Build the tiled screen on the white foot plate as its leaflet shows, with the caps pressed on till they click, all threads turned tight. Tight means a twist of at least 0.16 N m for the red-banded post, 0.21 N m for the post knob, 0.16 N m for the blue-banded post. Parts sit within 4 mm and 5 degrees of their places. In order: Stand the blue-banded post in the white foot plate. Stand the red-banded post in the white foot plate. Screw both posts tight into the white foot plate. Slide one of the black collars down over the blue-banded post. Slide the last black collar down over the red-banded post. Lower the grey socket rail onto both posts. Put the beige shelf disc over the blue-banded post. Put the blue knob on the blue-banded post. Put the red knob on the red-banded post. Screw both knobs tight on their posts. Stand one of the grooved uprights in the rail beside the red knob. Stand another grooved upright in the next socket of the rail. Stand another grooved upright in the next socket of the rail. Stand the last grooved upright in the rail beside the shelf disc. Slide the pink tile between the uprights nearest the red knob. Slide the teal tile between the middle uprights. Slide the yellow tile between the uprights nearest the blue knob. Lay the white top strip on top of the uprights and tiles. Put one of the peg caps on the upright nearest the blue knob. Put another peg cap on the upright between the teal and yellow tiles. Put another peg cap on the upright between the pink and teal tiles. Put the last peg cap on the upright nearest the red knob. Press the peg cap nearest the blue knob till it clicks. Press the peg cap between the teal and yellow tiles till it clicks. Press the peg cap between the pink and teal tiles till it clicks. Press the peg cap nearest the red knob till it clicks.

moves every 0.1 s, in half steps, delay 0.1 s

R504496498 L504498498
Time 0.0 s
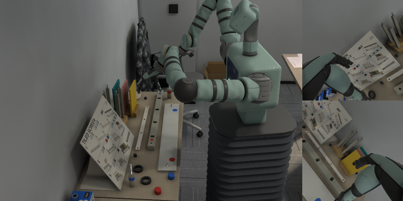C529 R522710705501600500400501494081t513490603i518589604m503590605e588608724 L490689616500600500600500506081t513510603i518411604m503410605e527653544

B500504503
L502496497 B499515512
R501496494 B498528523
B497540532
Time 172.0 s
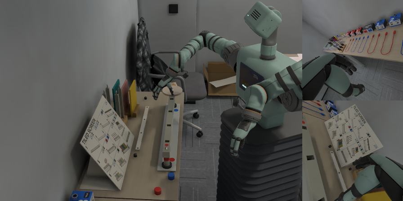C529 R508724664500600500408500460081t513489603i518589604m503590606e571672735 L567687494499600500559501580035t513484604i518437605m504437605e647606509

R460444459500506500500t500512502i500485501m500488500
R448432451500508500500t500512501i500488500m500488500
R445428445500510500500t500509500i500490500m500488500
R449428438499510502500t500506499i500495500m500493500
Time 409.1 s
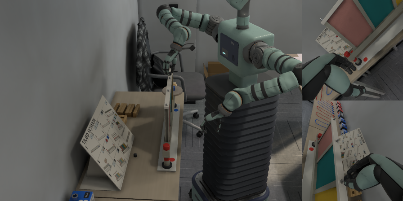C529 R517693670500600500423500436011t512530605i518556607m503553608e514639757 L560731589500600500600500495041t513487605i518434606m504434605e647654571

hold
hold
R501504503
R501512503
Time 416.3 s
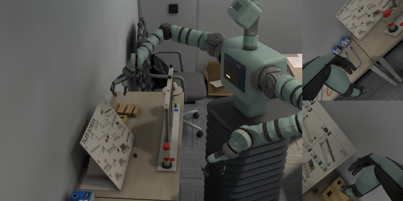C529 R450718662500600499400500497035t513516604i520563605m505563605e515655722 L552731516500600500600500495041t513487605i518434606m504434605e639654498

hold
hold
hold
hold
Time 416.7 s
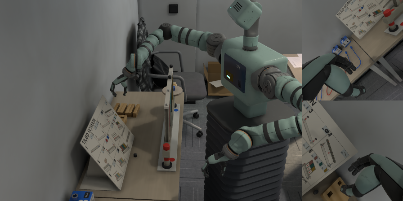C529 R450718661500600500400500497035t513516604i520563605m505563605e515655722 L552731515500600500600500495041t513487605i518434606m504434605e639654498

Re496490495
Re497474489
Re498464487
Re496466483
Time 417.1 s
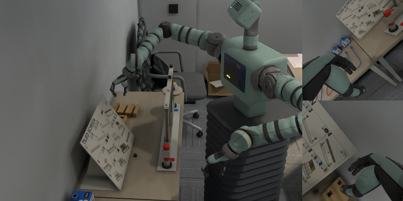C529 R450718661500600499400500497035t513516604i520563605m505563605e515652721 L552731515500600500600500495041t513487605i518434606m504434605e639654498

Re498468485
hold
hold
R502502501t500501500
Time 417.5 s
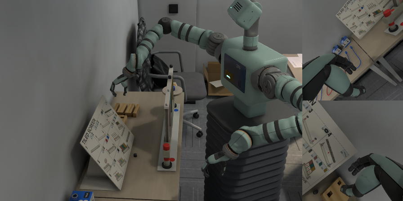C529 R450718661500600500400500497035t513516604i520563605m505563605e514645718 L552731515500600500600500495041t513487605i518434606m504434605e639654498

R500522500t500502500m500499500
R498546499500498500500t501506500i500497500m500497500
R498566499t500501500i500499500m501500500
R498578499t500505500i500497500m500498500
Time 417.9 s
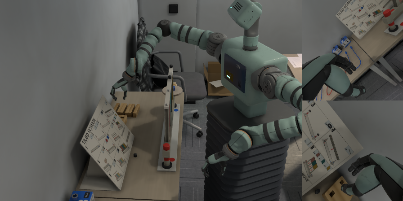C529 R449725661501600500400501497030t513519604i520562605m505561605e513648717 L552731515500600500600500495041t513487605i518434606m504434605e639654498

R500582500t500498500i500499500m500499500e483544478
R502582501m500499500
R503582502
R503582502t500499500
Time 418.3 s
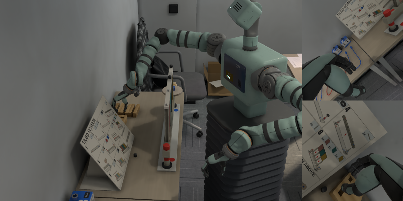C529 R449744660501600500400501496029t513518604i520560605m505560605e510658713 L552731515500600500600500495041t513487605i518434606m504434605e639654498

R502580501
R502578501
R502566501e496546476
R502548501
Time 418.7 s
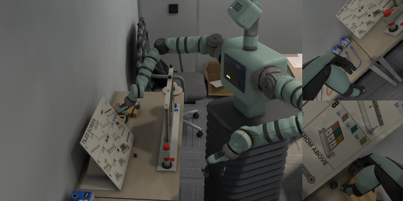C529 R449763660501600500400501496030t513518604i520560605m506560605e508671709 L552731515500600500600500495041t513487605i518434606m504434605e639654498

R503524502
hold
R502498501
hold
hold
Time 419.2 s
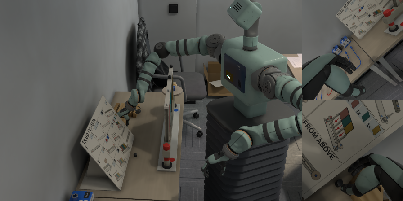C529 R449768660500600500400500496030t513518604i520560605m506560605e508676706 L552731515500600500600500495041t513487605i518434606m504434605e639654498

Re494484487
Re486470470
Re487466468
R502496501502500501500e485472463
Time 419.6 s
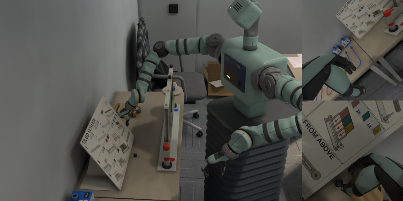C529 R449768660500600499400500496030t513518604i520560605m506560605e507673703 L552731515500600500600500495041t513487605i518434606m504434605e639654498

R502496501e488470462
Re493482477
hold
hold
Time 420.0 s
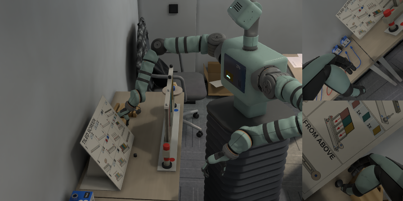C529 R449768660500600500400500496030t513518604i520560605m506560605e505667697 L552731515500600500600500495041t513487605i518434606m504434605e639654498

R501496503
hold
R502502501
R503522502
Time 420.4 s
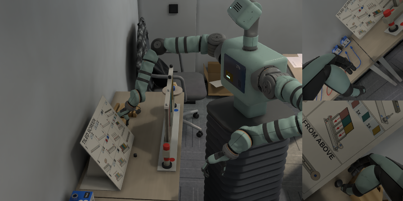C529 R449768661500600500400500496030t513518604i520560605m506560605e504667697 L552731515500600500600500495041t513487605i518434606m504434605e639654498

R502540504
R501542503
R500532500
R502516501
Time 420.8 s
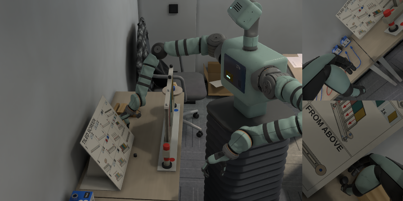C529 R449775661500600500400500496030t513518604i520560605m506560605e505674695 L552731515500600500600500495041t513487605i518434606m504434605e639654498

hold
hold
R502496501
Rt500506500i498497500m498497500
Rt500504501i499497501m498497501
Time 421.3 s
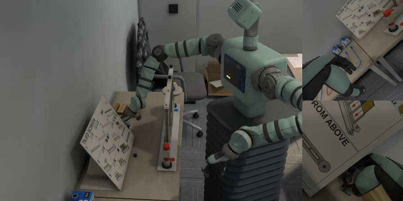C529 R449778661500600500400500496030t513518604i520560605m506560605e505676695 L552731515500600500600500495041t513487605i518434606m504434605e639654498

Rt500504501
Rt500505500i500497500m499497500
Rt501507499i500497500m499497500
Rt501507499i500497500
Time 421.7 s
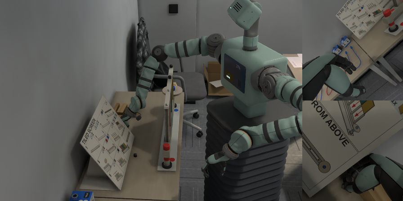C529 R449778661500600500400500496023t513522605i519558606m504558606e505676695 L552731515500600500600500495041t513487605i518434606m504434605e639654498

Rt501506499i500497500m500497500
Rm500497500
Rt500506499
Ri499497500m500497500
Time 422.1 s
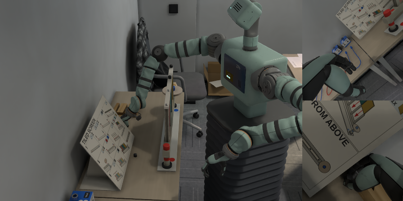C529 R449778661500600500400500496013t514529604i519555606m503554606e505676695 L552731515500600500600500495041t513487605i518434606m504434605e639654498

Rt499506499
Rt499506499m501497500
Rt499507498m501497500
R502492501t499508498m501497500
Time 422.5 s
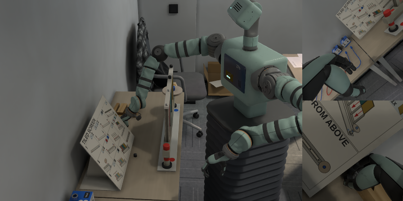C529 R449778661500600500400500496012t513530605i518555607m503553607e505676695 L552731515500600500600500495041t513487605i518434606m504434605e639654498

R502474501e497476501
R502450501e496456507
R503426502e500444523
R502408504e503436533
